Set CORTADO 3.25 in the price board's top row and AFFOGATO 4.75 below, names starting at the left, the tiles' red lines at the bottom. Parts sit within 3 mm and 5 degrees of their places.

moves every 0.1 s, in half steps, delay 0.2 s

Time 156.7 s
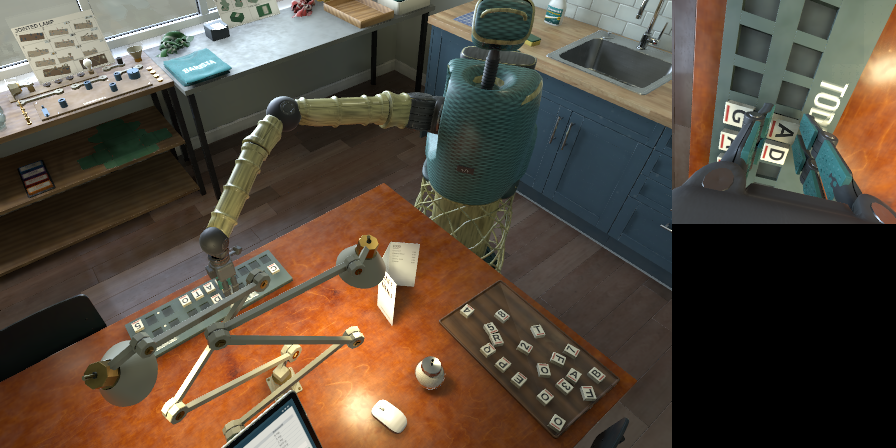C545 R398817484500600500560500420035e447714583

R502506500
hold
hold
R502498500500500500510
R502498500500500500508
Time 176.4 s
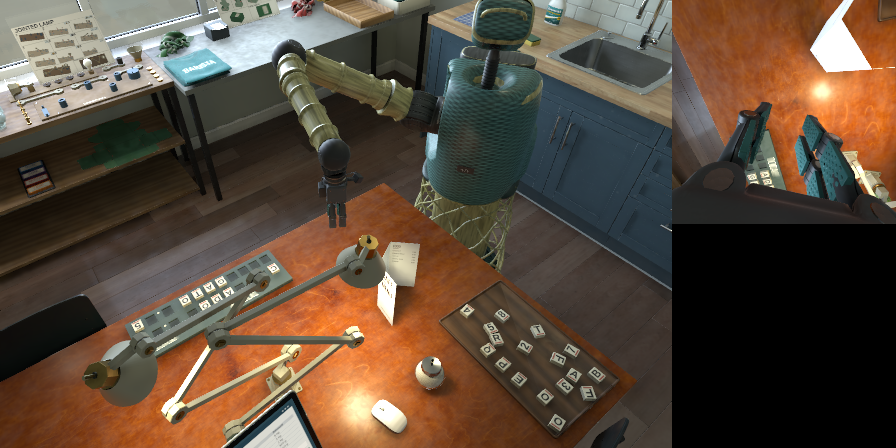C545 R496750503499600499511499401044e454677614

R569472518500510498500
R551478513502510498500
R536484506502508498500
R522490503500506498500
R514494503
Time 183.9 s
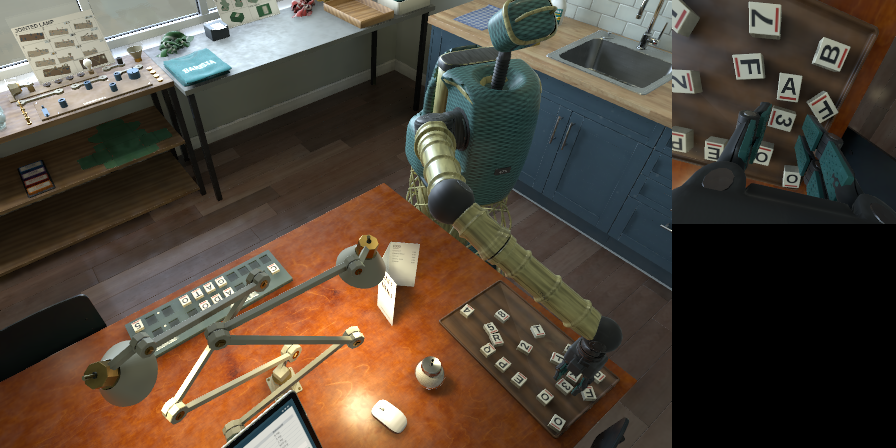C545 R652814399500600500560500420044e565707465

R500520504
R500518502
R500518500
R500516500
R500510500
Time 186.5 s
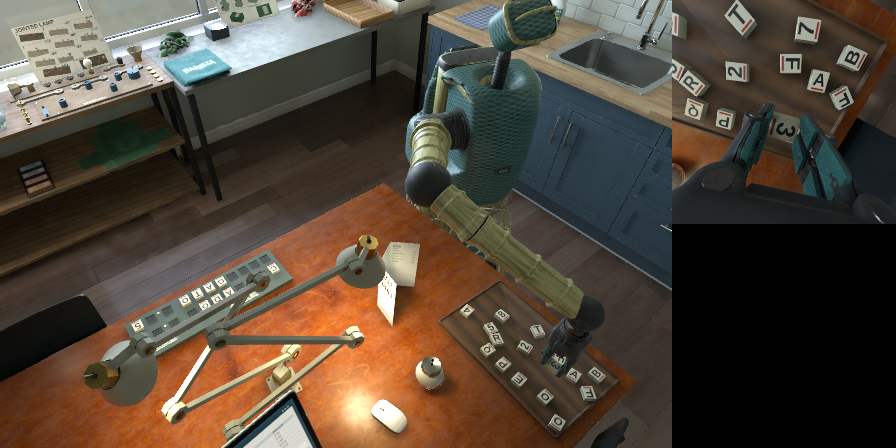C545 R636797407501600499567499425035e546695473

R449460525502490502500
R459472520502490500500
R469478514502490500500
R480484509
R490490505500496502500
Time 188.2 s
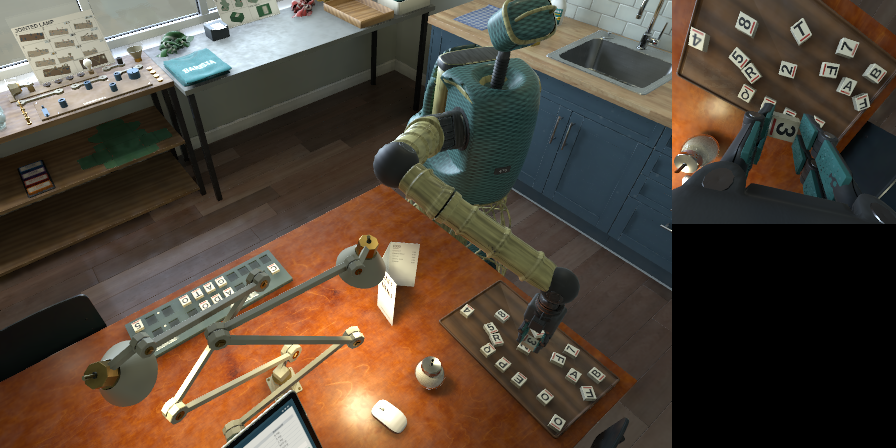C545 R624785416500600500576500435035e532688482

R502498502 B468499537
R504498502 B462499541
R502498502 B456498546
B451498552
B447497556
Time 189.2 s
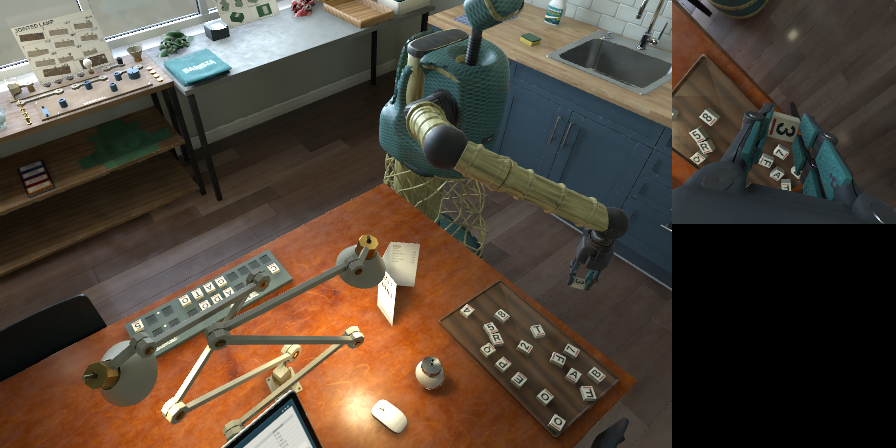C545 R679785475500600500594500467035e571688504

R500498502500498498500 B430495575
B429495574
B428495575
B428495575
B429495575
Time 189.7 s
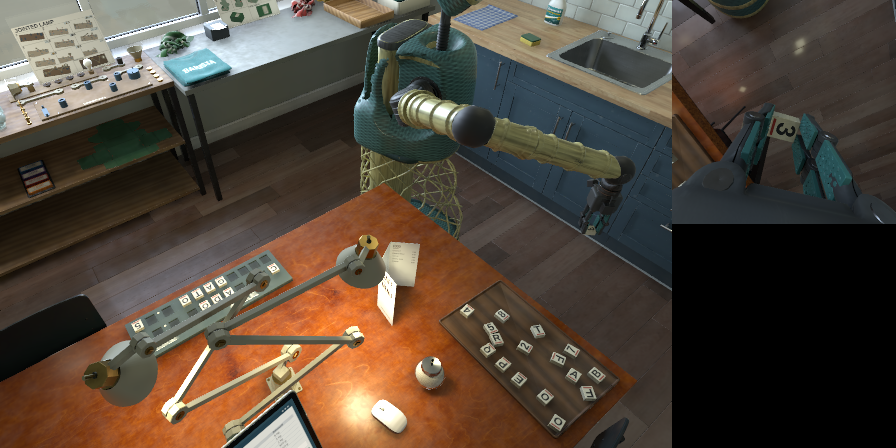C545 R703785532500600500600500496035e592688529

B431495574
B432495572
B434495569
B437495566
R500500498 B440496562
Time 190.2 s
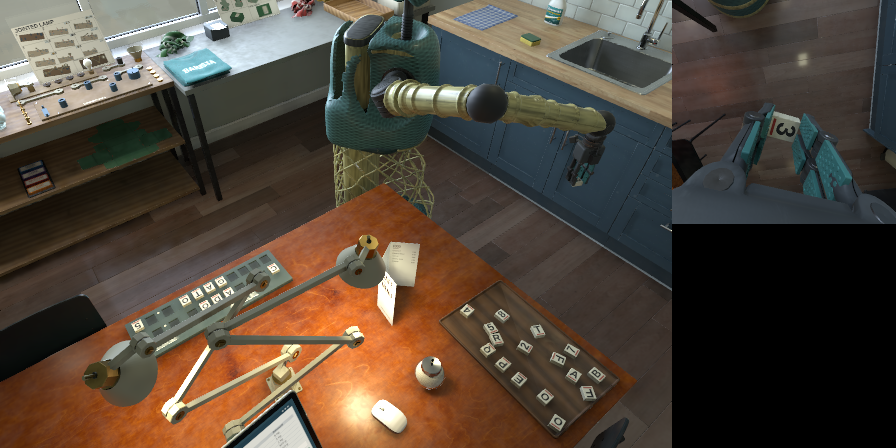C545 R711785594500600500597500525035e605688559

B444496558
R498500498 B448497555
B452497549
R500500498 B457497545
R500500498500502500500 B463498539
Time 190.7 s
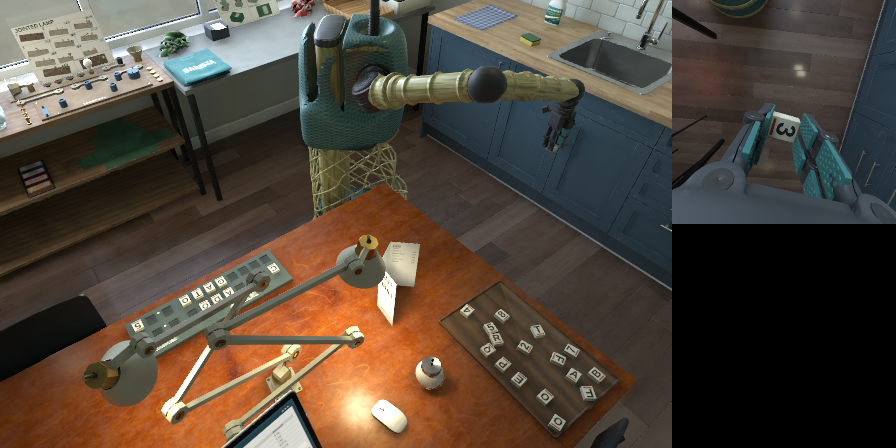C545 R703785644500600500589500547035e608688584

B468498531
B474498526
B480499519
R502500498 B486499511
R500502496 B492499506
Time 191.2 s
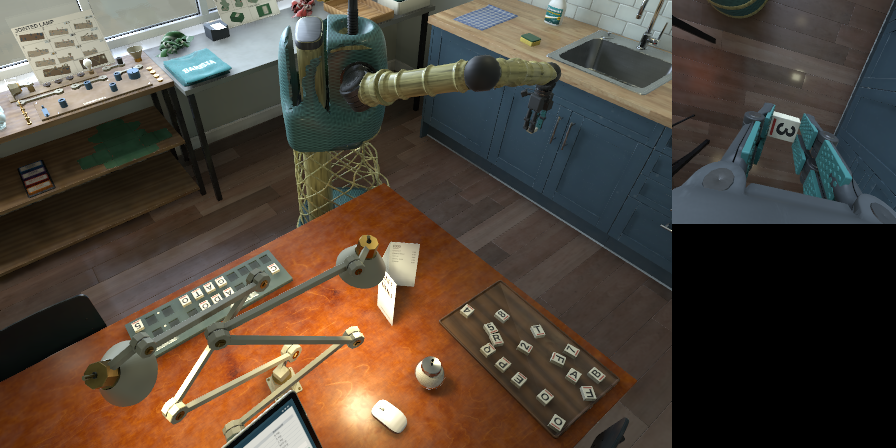C545 R694784673500600500581500558035e608688599

B496499501
R500500500 B492499493
B483499482
B472500466
R494494498 B463501451
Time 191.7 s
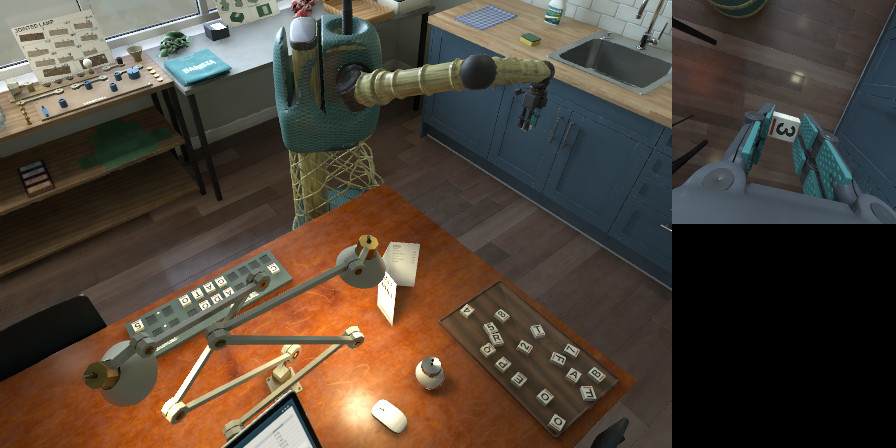C545 R689785673500600500581500558035e601688597

R494496494 B455502440
B447503432
B440504426
B436505421
R496496502 B434506420
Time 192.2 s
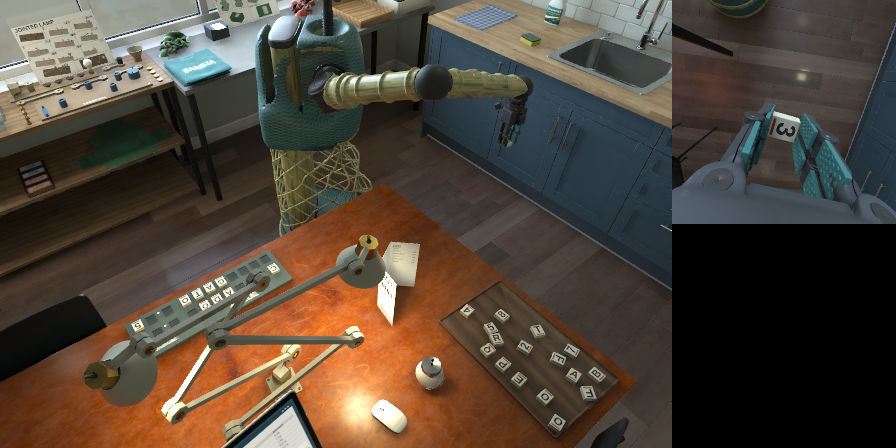C545 R651785636500600500591500542035e546688578

B434506421
B435506425
B438506430
R502498504 B443505437
B449504446
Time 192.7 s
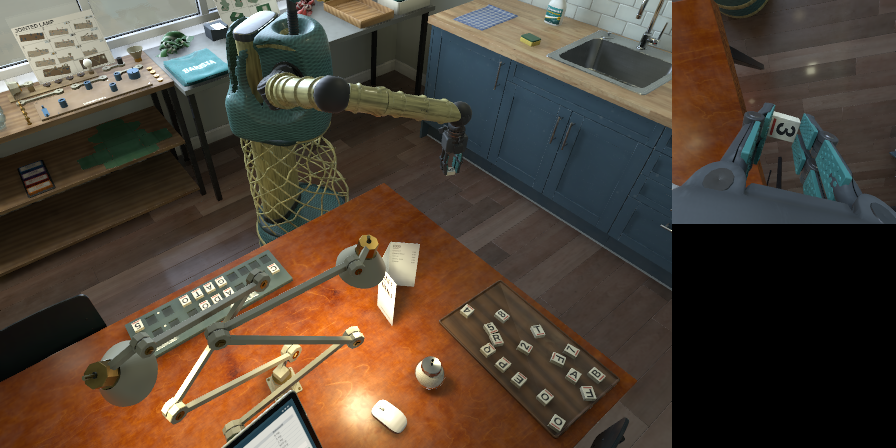C545 R583785596501600500599499514035e466688570

B457503455
R504502502 B467503465
R506502502 B477502476
B487502490
R508502502
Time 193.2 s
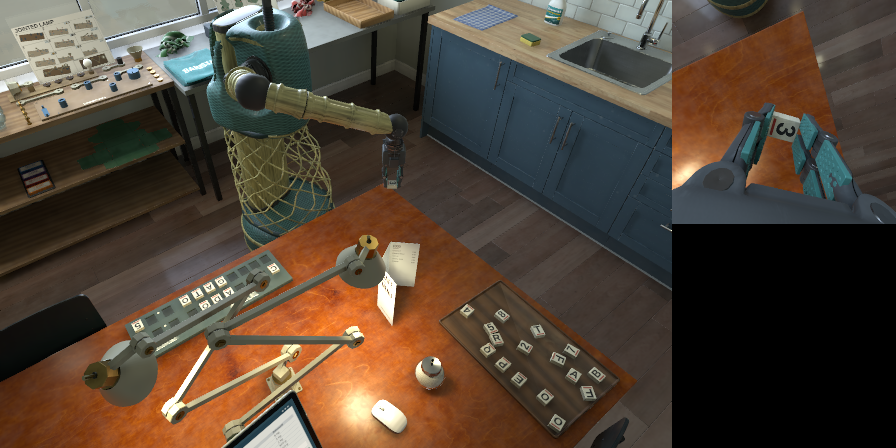C545 R534784582501600500600499495035e420688577

hold
hold
hold
hold
hold
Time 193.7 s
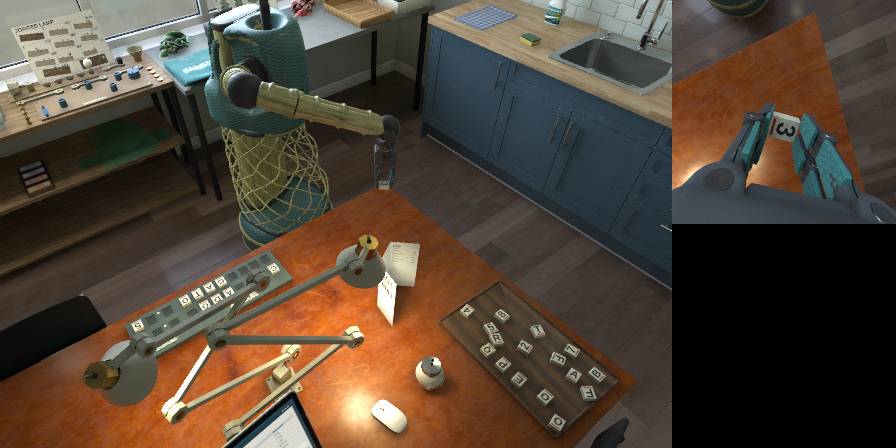C545 R533785583500600500600500494035e419688578

hold
hold
B500500500
B504500495
B512500487
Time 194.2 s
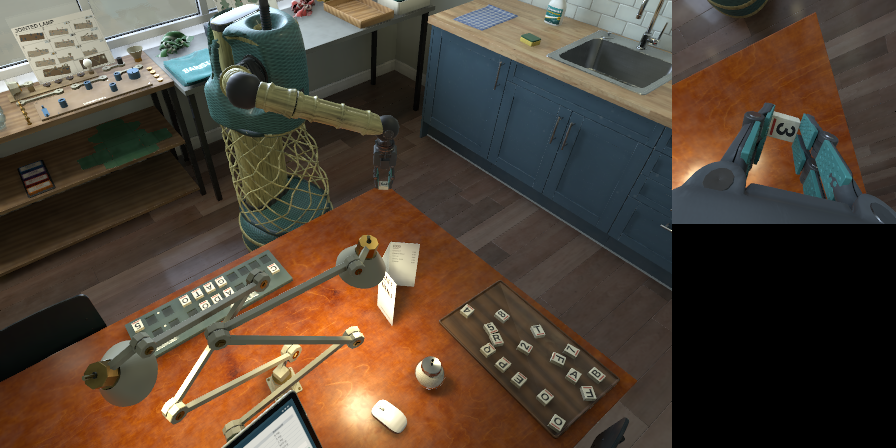C545 R532785582500600500600500494035e419688578

B520499474
R500504496 B528499461
B536498452
R498500498 B542497443
B548496437
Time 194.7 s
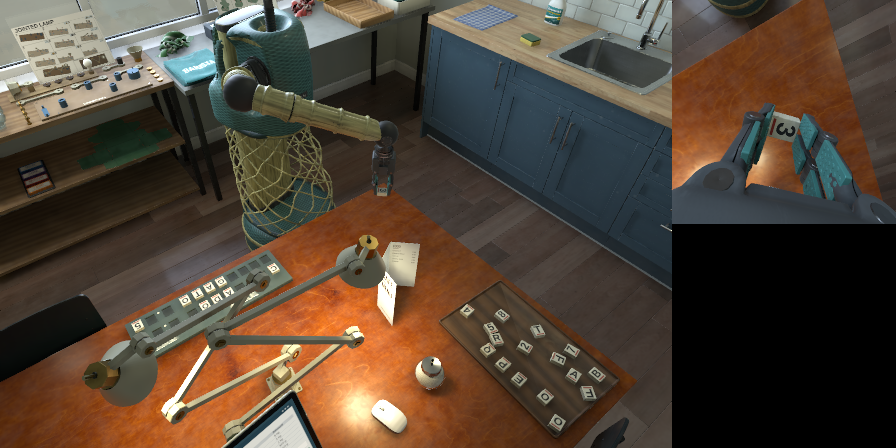C545 R528785567500600500599500487035e414688570

B554496432
B559495428
R500500500 B563494425
B565494424
B565494425
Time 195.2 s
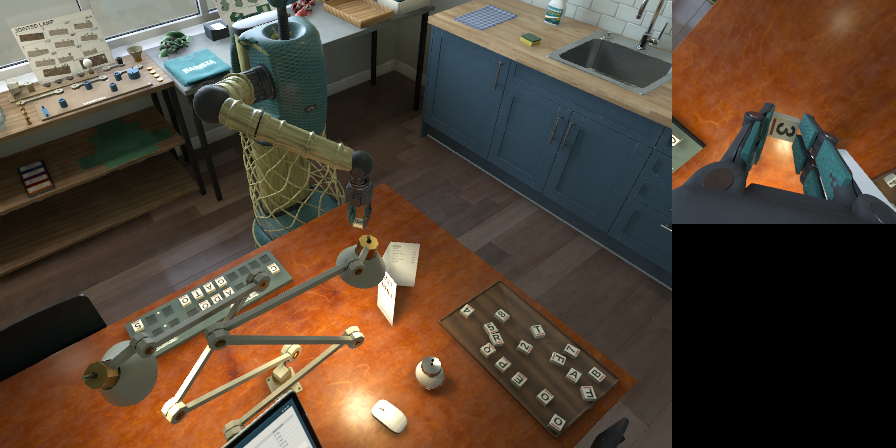C545 R501785523500600500593500463035e389688553

B565494426
B564494428
B561495432
B558495437
B554496441
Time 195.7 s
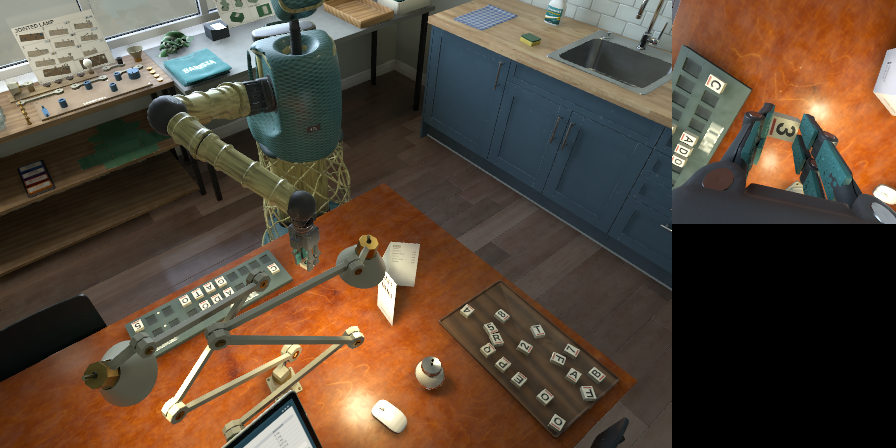C545 R456785480500600500578500438035e359688541

B548496448
B541497454
R502498502 B534498464
B527498472
R506498502 B519498479
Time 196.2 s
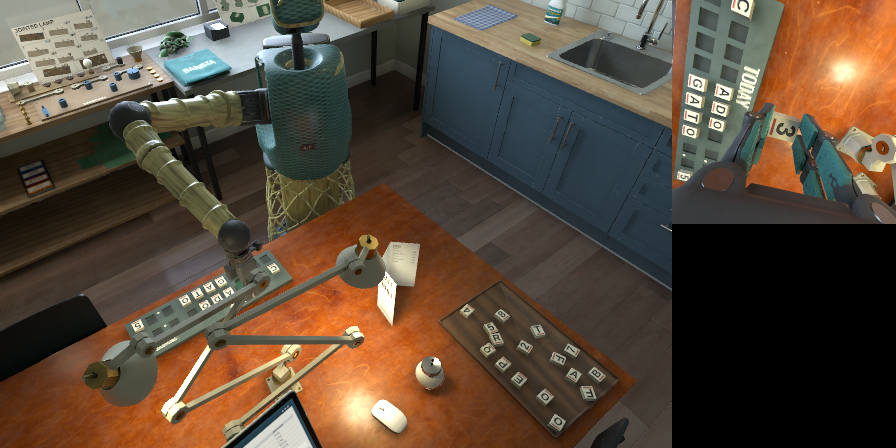C545 R418785457501600500563500423035e337688537

R504496502 B510499490
R504496502
hold
hold
hold
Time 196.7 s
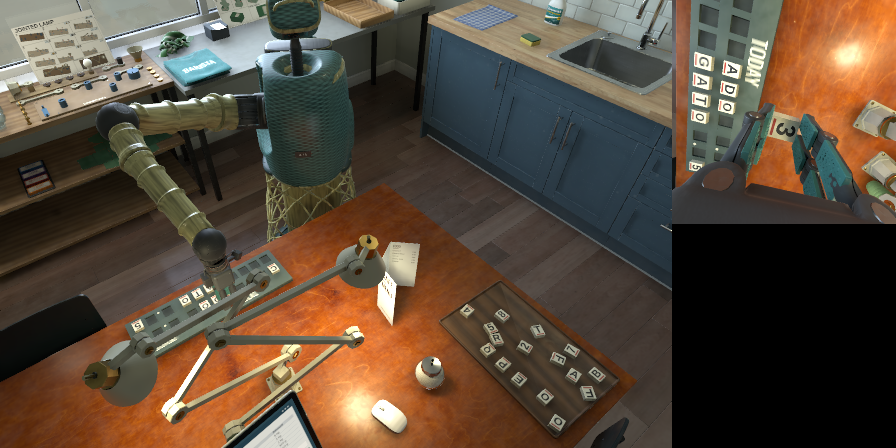C545 R409785451500600500559500420035e334688536

hold
hold
hold
hold
hold
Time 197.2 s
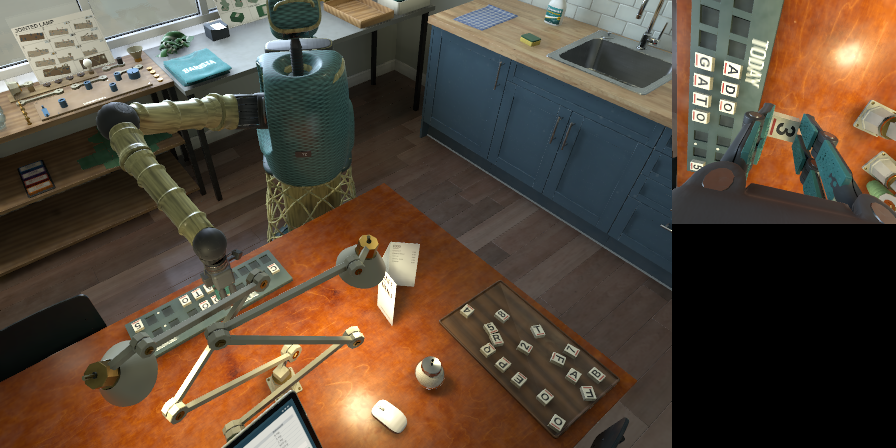C545 R408785452500600500559500419035e333688536

hold
R488506501
R474512503
R458520504
R442528503e465520516
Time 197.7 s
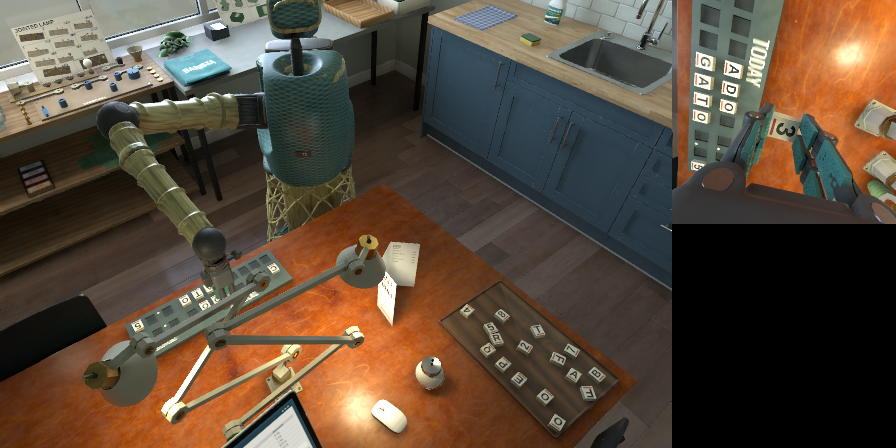C545 R406786452500600500559500419035e331688537

R426534504e455526522
R414538506e449528527
R408536505e448528529
R406536505e450528531
R408534505e454524532
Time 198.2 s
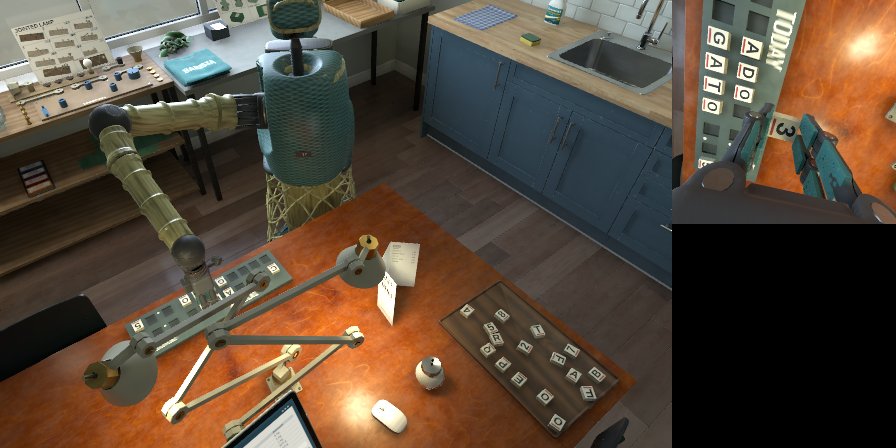C545 R387795453501600500559499419035e319695544

R410532505e456528530
R422532504
R438536505
R460534504500498502500
R476532503
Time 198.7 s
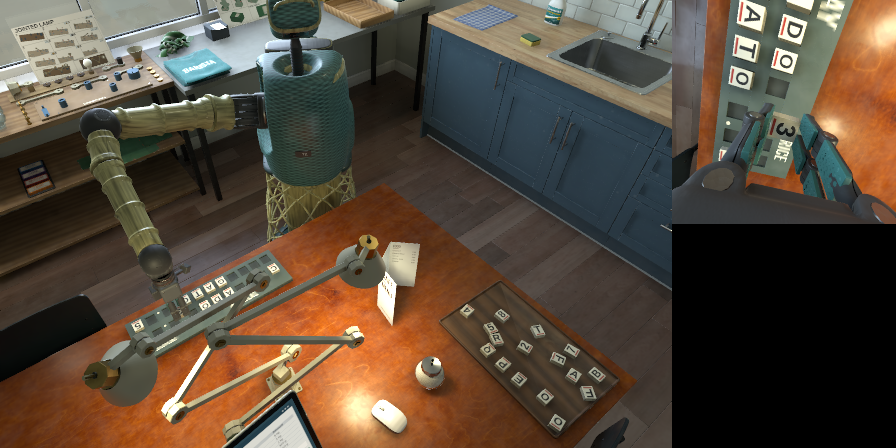C545 R363804454501600500559499419035e308702551

R488524501
R496516500
R500510500
R502506500e496510500
Re498506500
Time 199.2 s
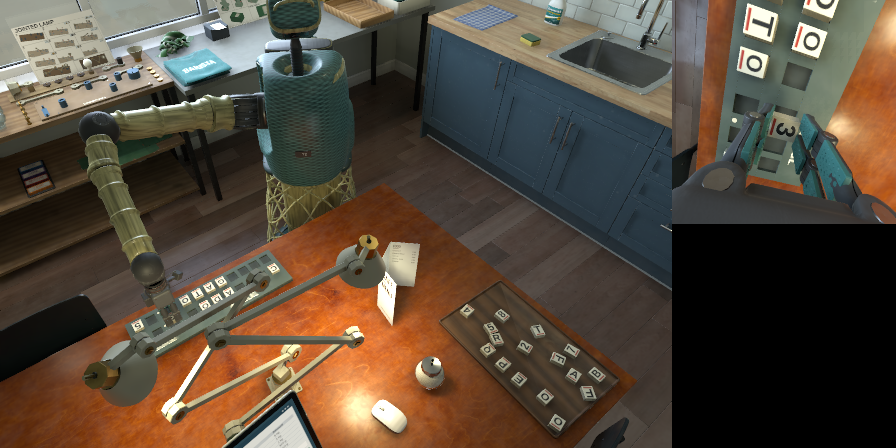C545 R358812454500600500560500420035e307704551

hold
hold
hold
hold
R502510502
R504518504
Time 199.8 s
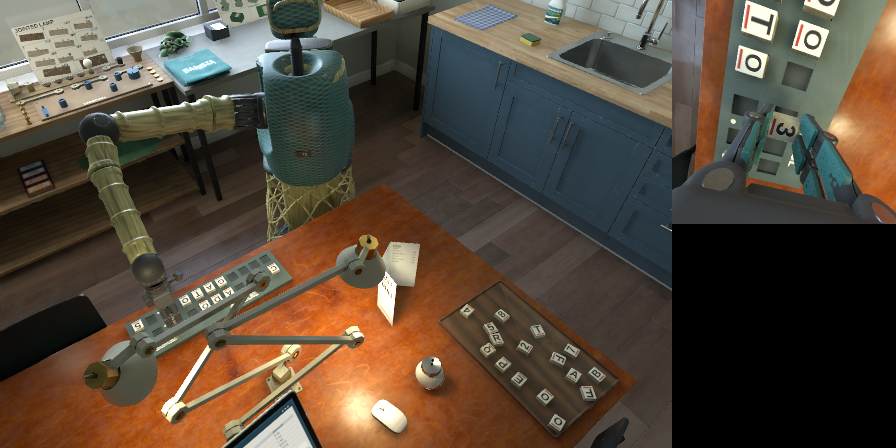C545 R358812454500600500560500420035e307705551

R504520502
R502518500
R500514500
R500510500
R502508502
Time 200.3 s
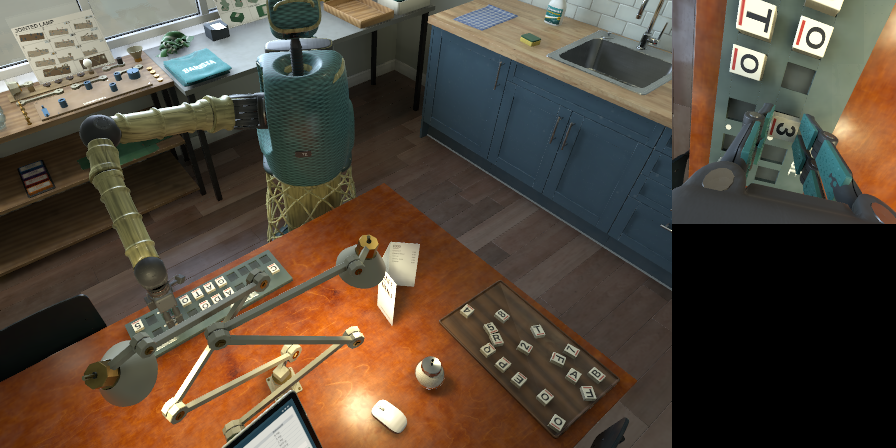C545 R358817455500600500560500420035e308707550

R502508502
hold
hold
R502502500500500500510
R502502500500500500508
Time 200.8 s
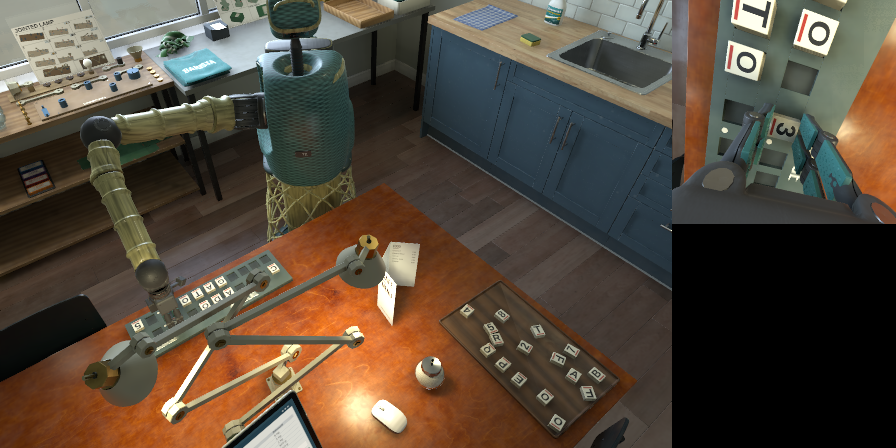C545 R358819455500600499560499420035e308707549

hold
hold
R500496502e496506502
R500488502
R502480502500498500500
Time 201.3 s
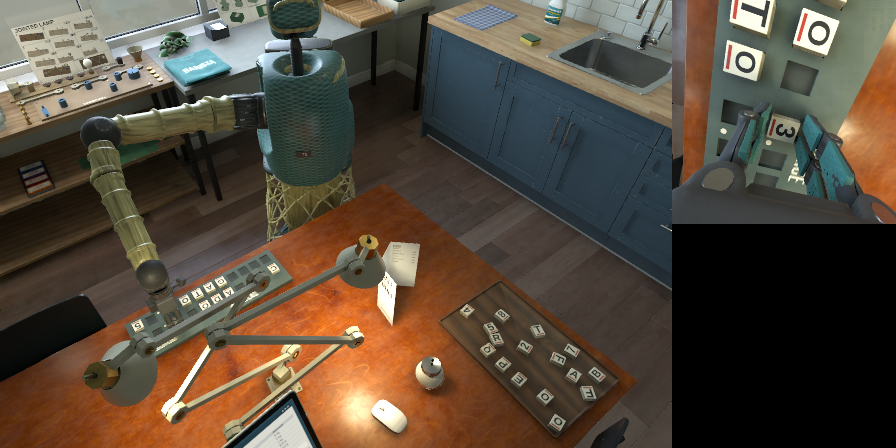C545 R358819455500600499560499420044e308708550

R508466506500486500500
R513456513500474500500
R523442523500460500500e487484521
R530434534502448500500e482482529
R538426542502444500500e484476531
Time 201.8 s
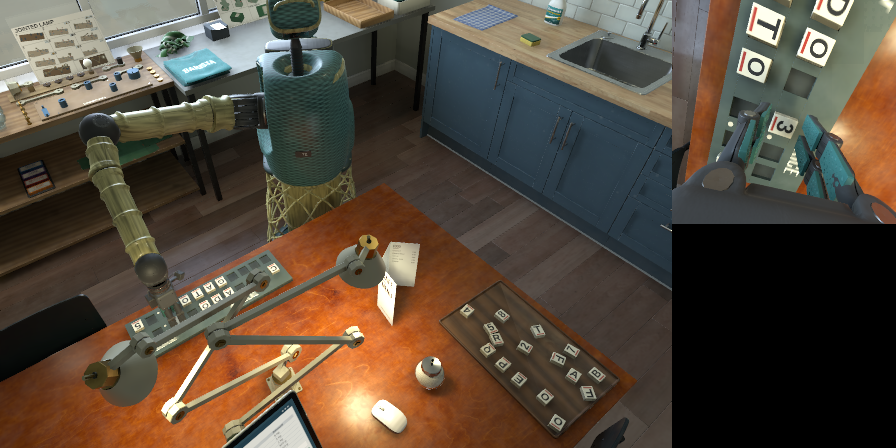C545 R360811457500600499571499429044e305704553

R544420546502442500500e486474531
R542426546500442500500e489478527
R538442542502444500500e491482522
R530460532502450500500e493490514
R523474525502456500500e496496508
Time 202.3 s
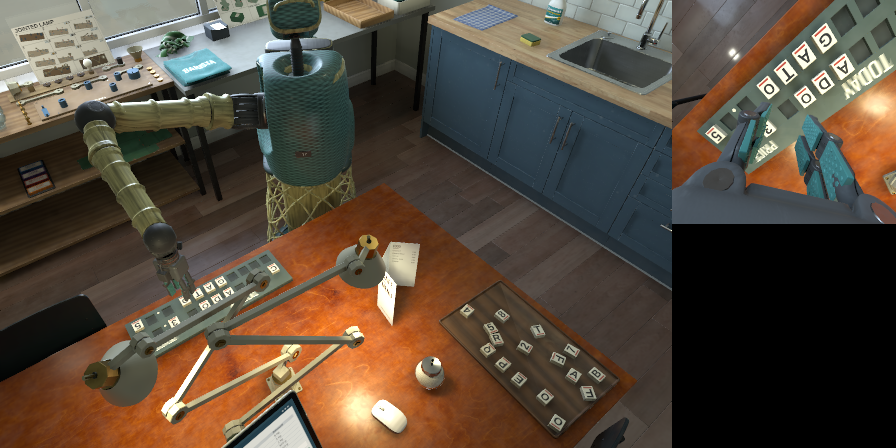C545 R370791469500600499597500476044e302698562

R515482517502468500500e496498506
R511486511502480500500
R506492504500490500500
R504496502
hold
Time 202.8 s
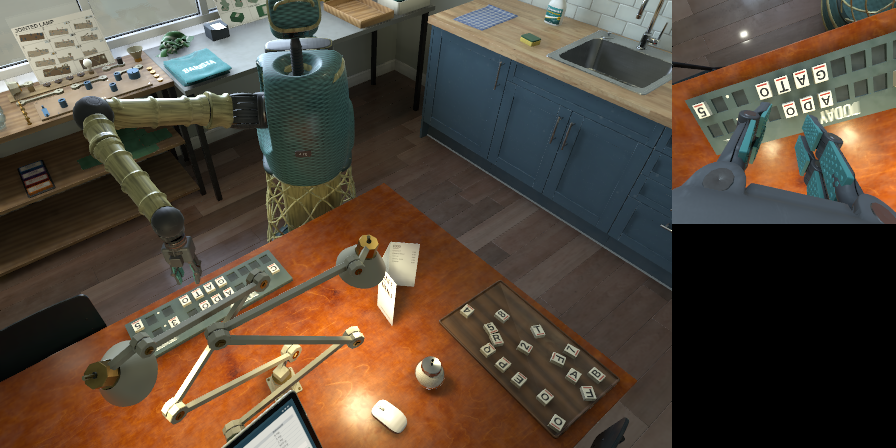C545 R375785474500600500600500508044e301697563

hold
hold
B500500504
B500500516
B501500533
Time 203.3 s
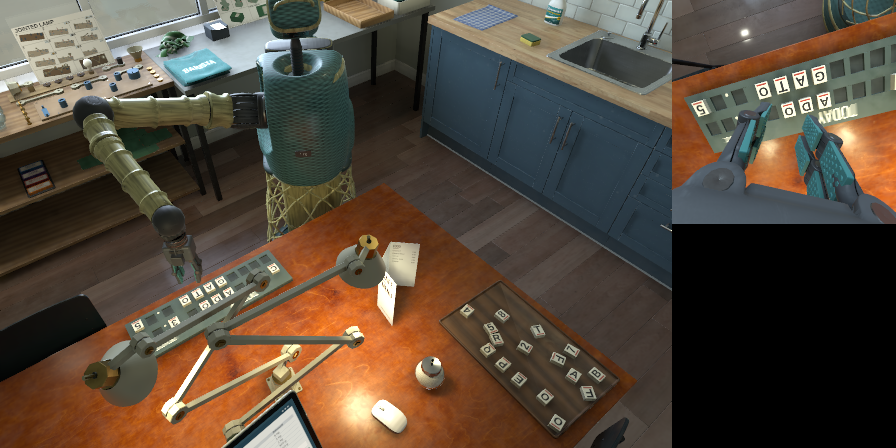C545 R376785474500600499600500508044e301697563

R506500498 B501500548
B500500559
R506498500 B500500563
B500500563
B501500559
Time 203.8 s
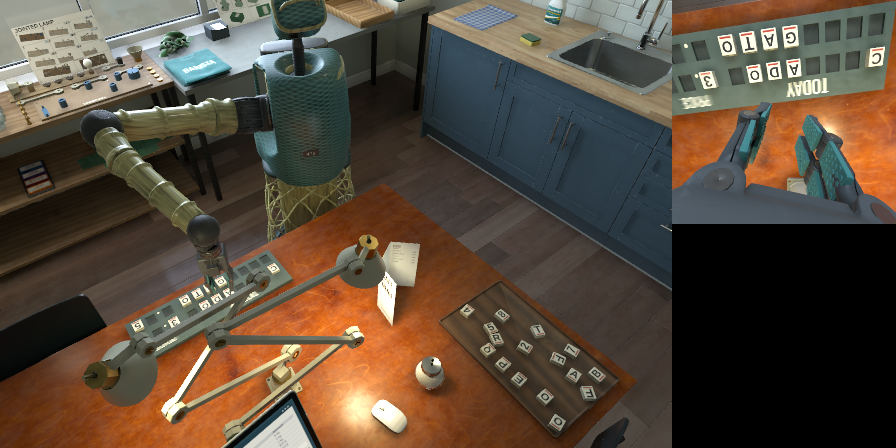C545 R411785462500600500596500527044e321697535

B501500549
R498498500 B501500536
R496498502 B501500519
hold
R496500502
